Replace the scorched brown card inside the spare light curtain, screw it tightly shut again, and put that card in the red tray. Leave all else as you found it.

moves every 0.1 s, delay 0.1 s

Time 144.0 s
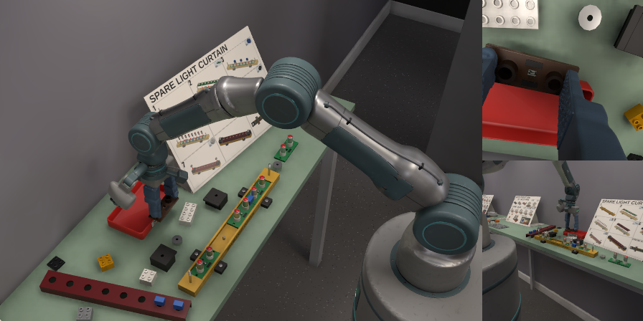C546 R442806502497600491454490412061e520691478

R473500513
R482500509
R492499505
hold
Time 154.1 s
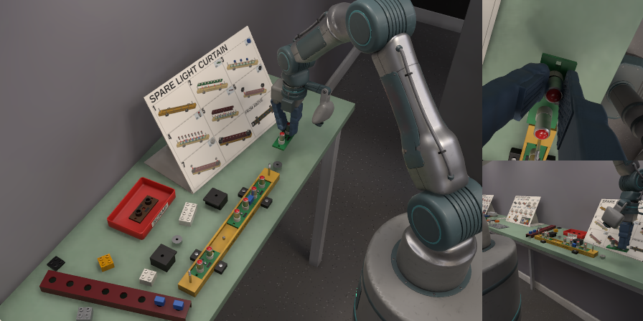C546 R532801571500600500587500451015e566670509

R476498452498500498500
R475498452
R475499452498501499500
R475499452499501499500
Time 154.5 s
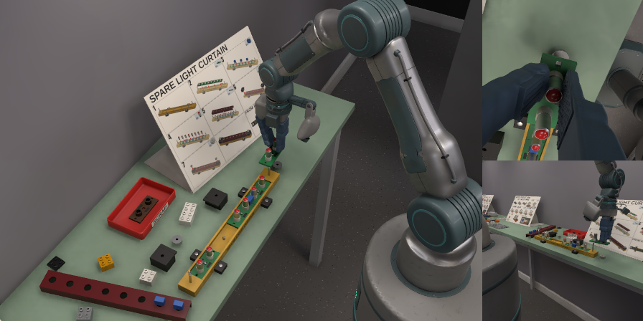C546 R522799552504600499587496451015e561666500

R475499452499500498500
R475498452498500498500
R475498452
R476499452498500499500
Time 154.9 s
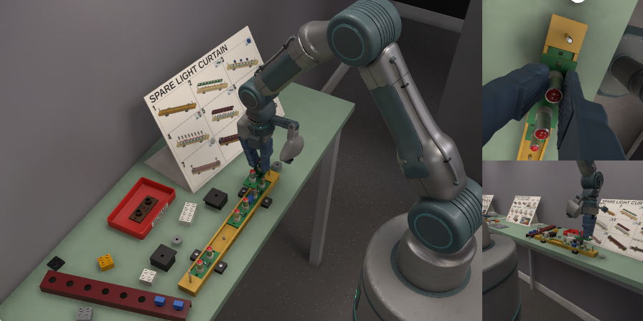C546 R511799532506600498587493451015e554663490

R475499452498500499500
R475499452498501499500
R475499452499501499500
R476500453499500499500
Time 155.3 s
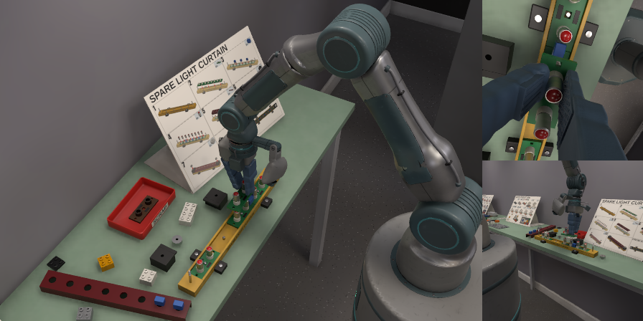C546 R501799512508600496586491450015e549663481

R479510459498500499500
R483520468498500499500
R490525482
R496522493
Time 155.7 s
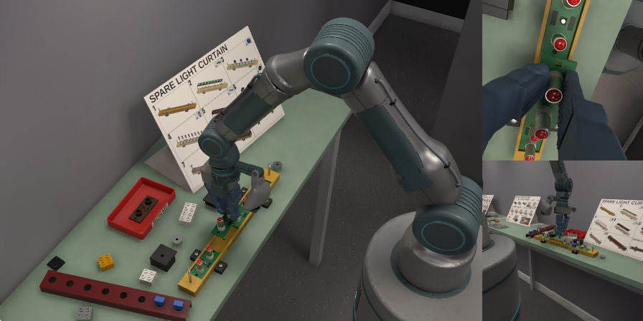C546 R491805494511599495586488450015e539667473

R501513500
hold
hold
hold
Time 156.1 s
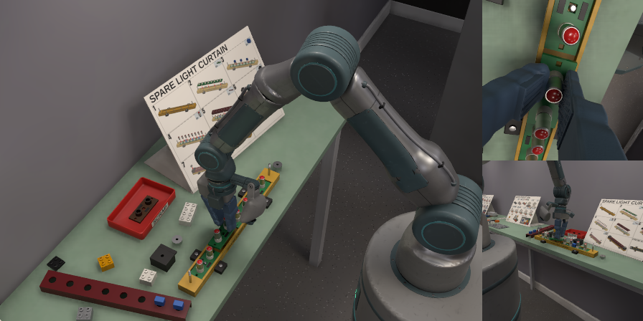C546 R490810494511599494586488450015e537669474

hold
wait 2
R502499501
hold
R501499500
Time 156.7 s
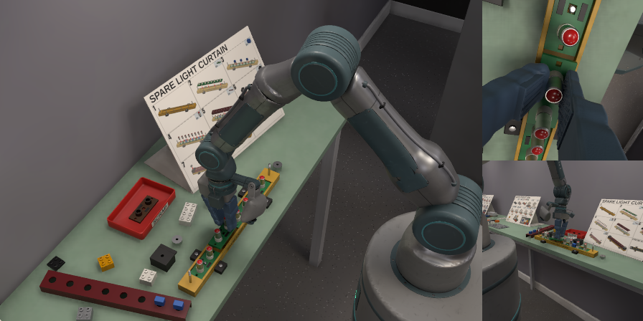C546 R491810494511599494586488450015e537669474

hold
hold
hold
R502500499
R503502499
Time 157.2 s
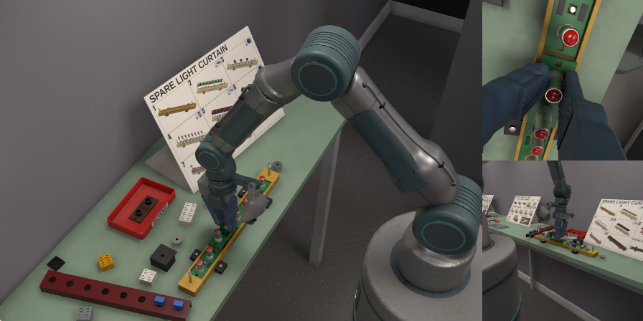C546 R491810494511599494586488450015e537669474

R502503499
R501503500
R499503501
R499502501
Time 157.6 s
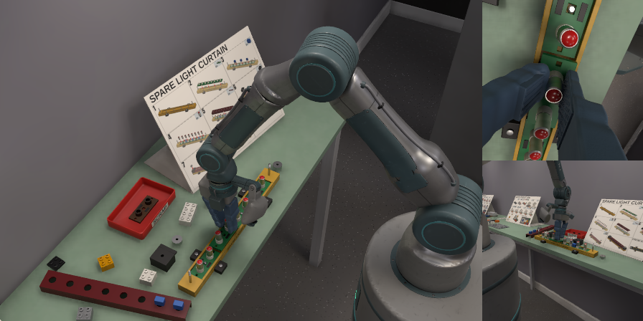C546 R491812494511599494586488450015e536670475

R500502500501500503500
R501502500503500505500
R501504499504500507500
R501505499504500508500
